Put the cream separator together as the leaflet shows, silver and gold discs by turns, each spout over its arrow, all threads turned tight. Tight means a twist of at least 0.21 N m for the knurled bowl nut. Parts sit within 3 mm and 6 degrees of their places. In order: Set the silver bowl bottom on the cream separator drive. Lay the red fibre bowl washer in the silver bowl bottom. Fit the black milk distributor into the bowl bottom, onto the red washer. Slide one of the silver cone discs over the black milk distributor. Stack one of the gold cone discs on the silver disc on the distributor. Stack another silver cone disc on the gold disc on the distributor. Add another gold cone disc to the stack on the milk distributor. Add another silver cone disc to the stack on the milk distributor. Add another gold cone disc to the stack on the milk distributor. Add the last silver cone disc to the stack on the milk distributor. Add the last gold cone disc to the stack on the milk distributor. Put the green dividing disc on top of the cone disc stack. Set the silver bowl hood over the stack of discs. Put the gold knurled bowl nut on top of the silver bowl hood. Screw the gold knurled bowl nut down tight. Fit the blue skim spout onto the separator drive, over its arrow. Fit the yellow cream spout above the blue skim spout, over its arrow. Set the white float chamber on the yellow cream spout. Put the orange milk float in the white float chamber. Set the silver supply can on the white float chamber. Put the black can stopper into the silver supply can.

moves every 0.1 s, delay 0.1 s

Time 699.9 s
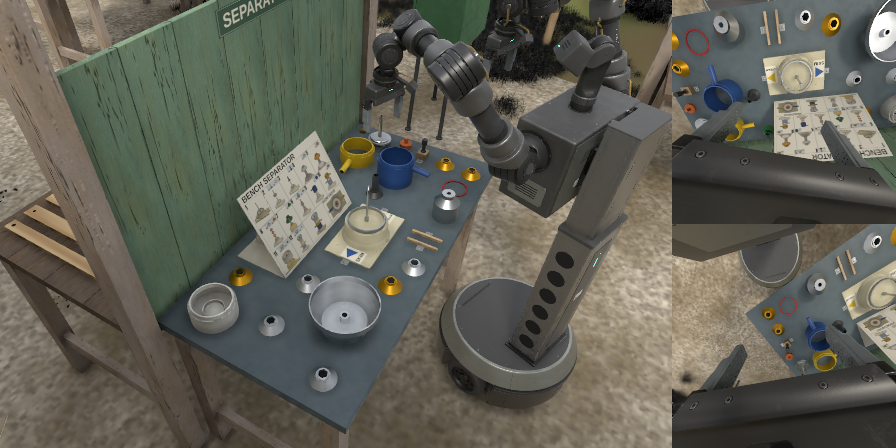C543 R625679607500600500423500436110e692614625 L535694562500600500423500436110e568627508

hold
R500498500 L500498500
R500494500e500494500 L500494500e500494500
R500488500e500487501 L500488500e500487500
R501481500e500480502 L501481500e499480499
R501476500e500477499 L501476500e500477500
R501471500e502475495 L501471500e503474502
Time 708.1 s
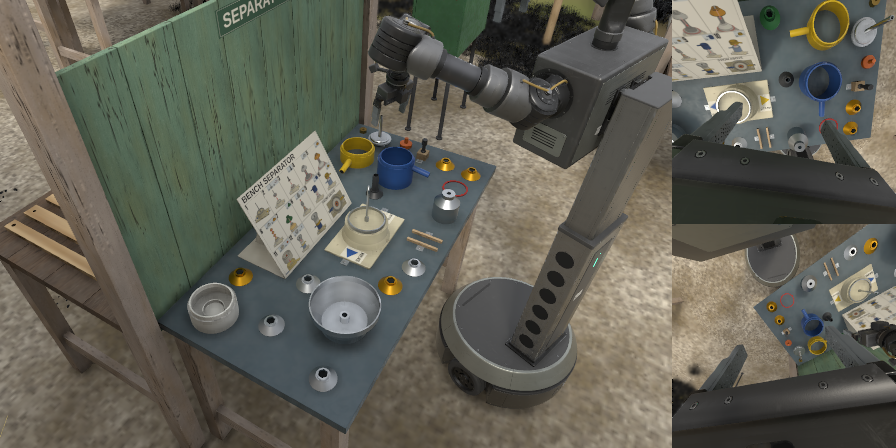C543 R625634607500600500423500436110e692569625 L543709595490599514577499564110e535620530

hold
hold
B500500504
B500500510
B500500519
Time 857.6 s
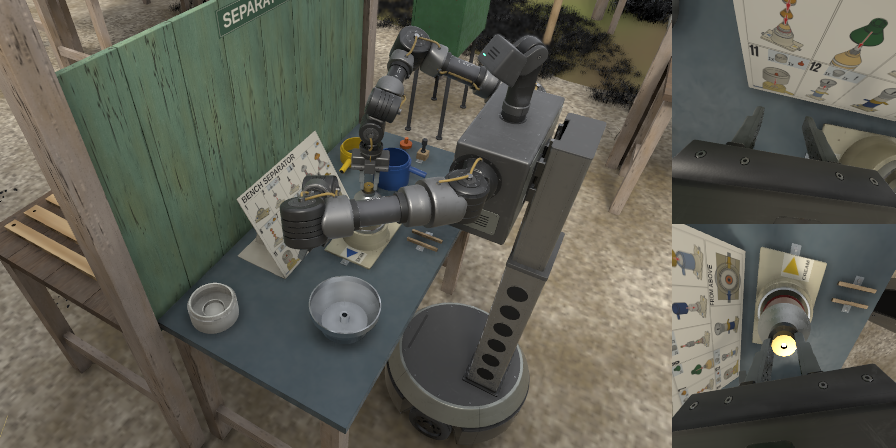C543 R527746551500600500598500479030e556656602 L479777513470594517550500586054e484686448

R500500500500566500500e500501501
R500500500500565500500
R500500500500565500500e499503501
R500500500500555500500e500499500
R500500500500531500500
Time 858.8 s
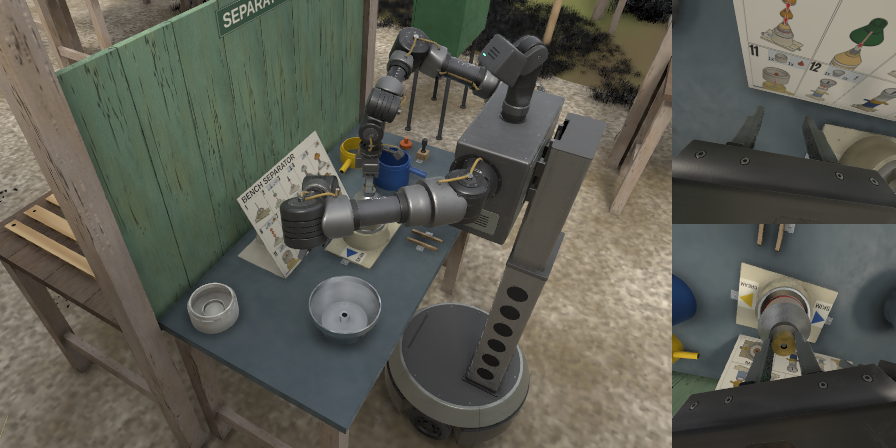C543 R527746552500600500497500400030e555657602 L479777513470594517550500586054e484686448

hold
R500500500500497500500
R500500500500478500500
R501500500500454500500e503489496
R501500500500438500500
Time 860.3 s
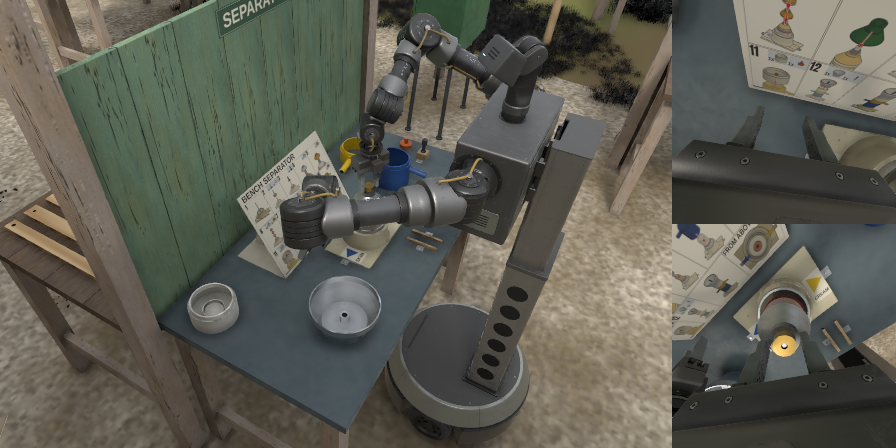C543 R527746551500600500578500562043e560643594 L479777513470594517550500586054e484686448

R500499500499434500500
R500499501499434500500e501498501
R500500501500435500500e501499500
R501500500500434500500e499502502
R500500500500435501500e500501501
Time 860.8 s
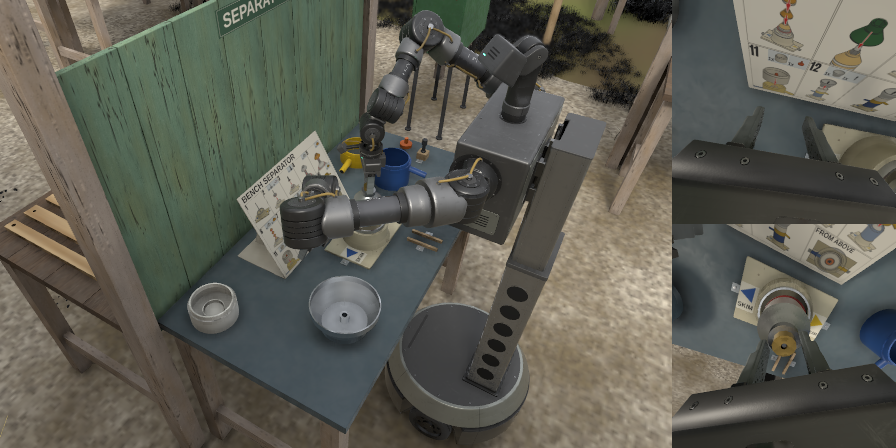C543 R527746552500600500479500598043e561640593 L479777513470594517550500586054e484686448

R500500499500435500500e500500501
R500500500500435500500e500499499
R500500500500435500500e501498499
R500500500500435500500e500501502
R501500500500434500500
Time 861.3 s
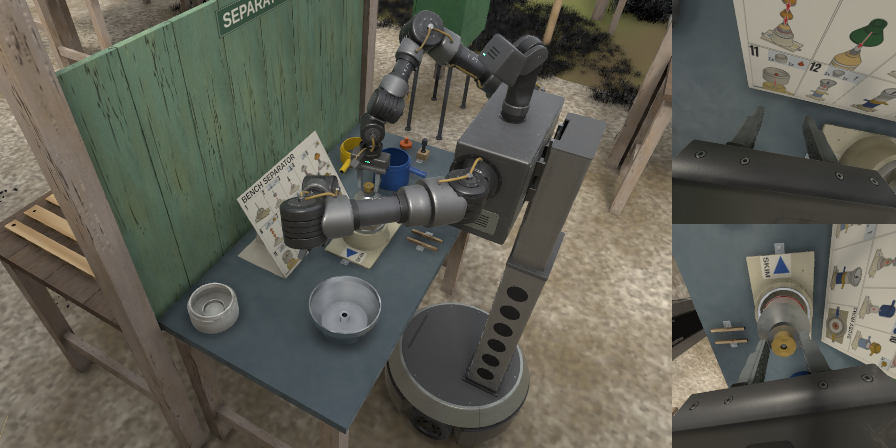C543 R527746551500600500403500526043e561640592 L479777513470594517550500586054e484686448

R500499500500434500500e499501502
R500500501500434500500
R500500500500437500500
R501500501500456500500
R501500500500480500500
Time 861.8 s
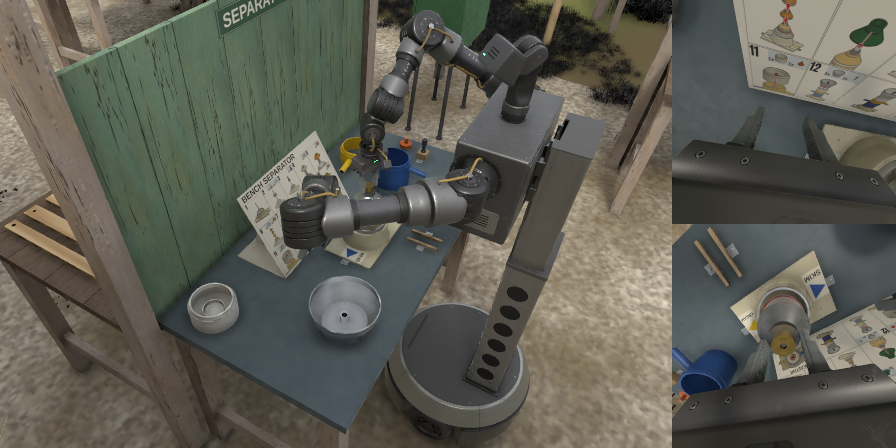C543 R527746552500600500433500425043e561639591 L479777513470594517550500586054e484686448

hold
R500500500
hold
R500500500500500500460
R500500500500500500460
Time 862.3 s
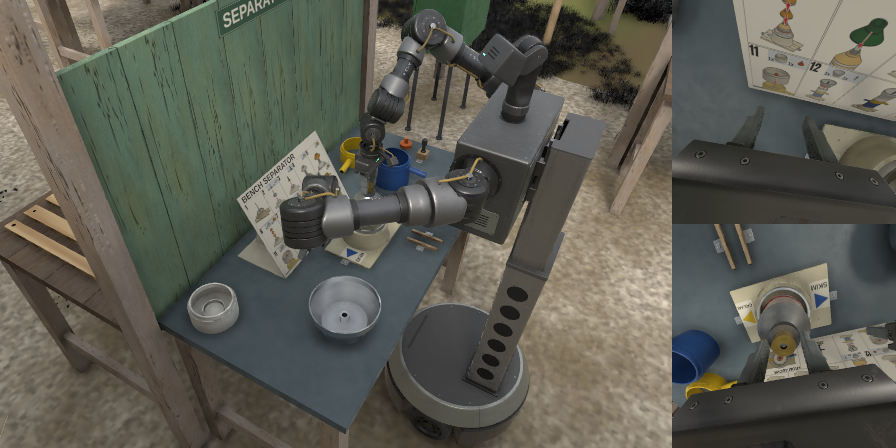C543 R527746551500600500448500415043e562638590 L479777513470594517550500586054e484686448

R500500500500500500460
R500500500500500500469
hold
hold
R500500500500511500500
R500500500500534500500
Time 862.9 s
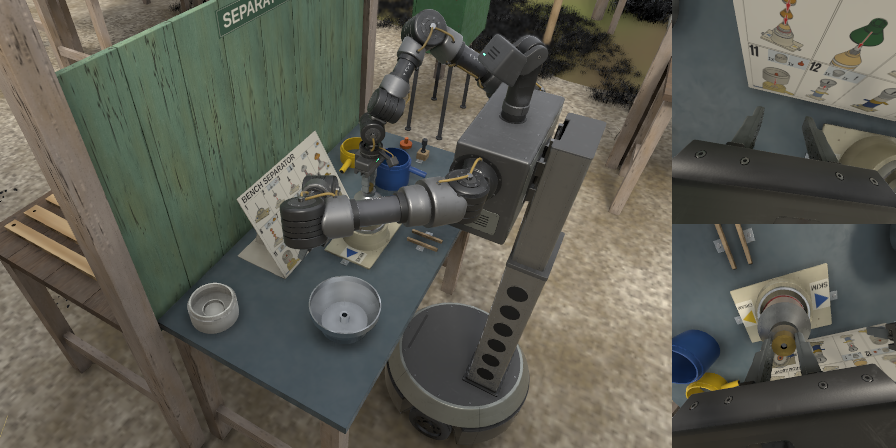C543 R527746552500600500448500415030e562638590 L479777513470594517551500586054e484686448

R500500500500555500500
R500500500500564500500
R500500499500566500500
R500500499500565500500
R500500499500566500500
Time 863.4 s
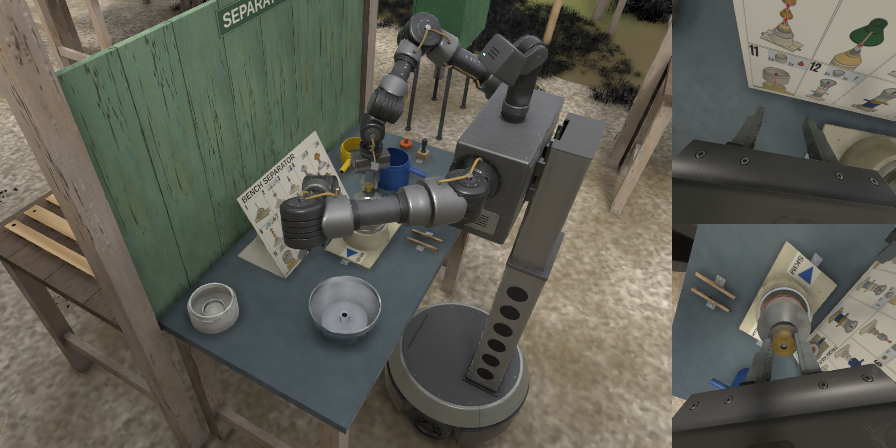C543 R527746552500600500402500481030e560643595 L479777513470594517550500586054e484686448

R500500499500566500500e496512509
R500500499500565500500
R500500499500565500500
R500500500500566500500
R500500500500566500500
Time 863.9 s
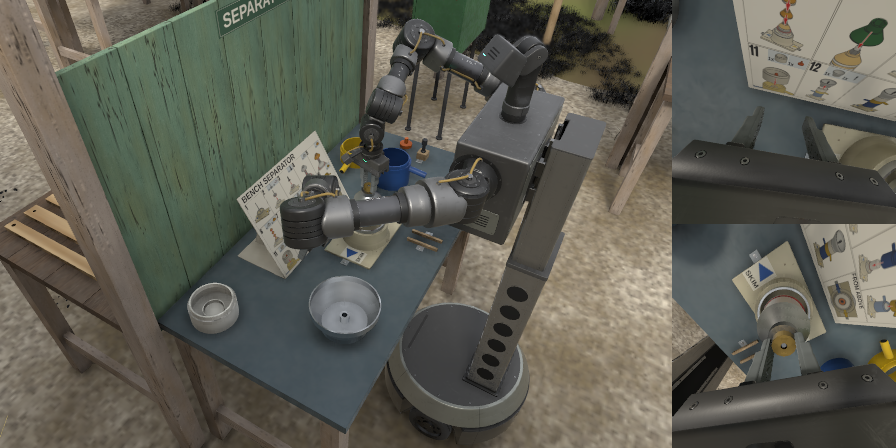C543 R527746552500600500439500579030e557650599 L479777513470594517551500586054e484686448

R500500500500565500500
R500500500500566500500e497511505
R500500500500567500500e499503501
R500500500500566500500e500501501
R500500500500565500500e500500500
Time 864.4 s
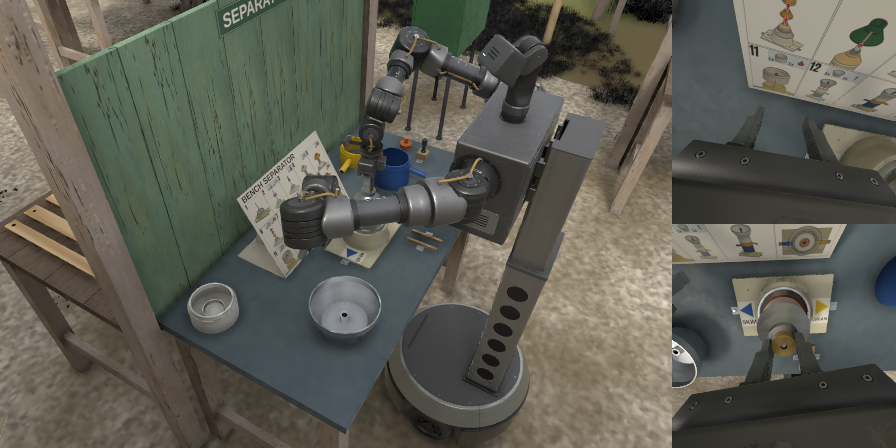C543 R527746551500600500544500590030e555656602 L479777513470594517550500586054e484686448

R500500500500566500500e500500500
R500500500500565500500e501497499
R500500500500566500500e500499499
R500500500500567500500e500500500
R500500500500566500500e500500500
